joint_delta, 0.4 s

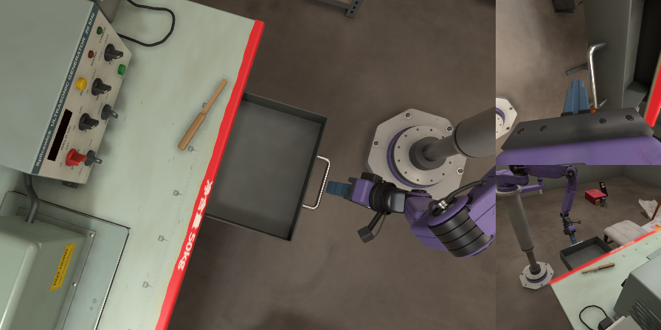R joints -37 -21 90 107 44 -52 108, 374 279 23, 65 0 -76, 76 1 65, 0. Camera 543 398 1056, 4 -11 -99, -95 -30 0

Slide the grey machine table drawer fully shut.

R513509496483493512477500
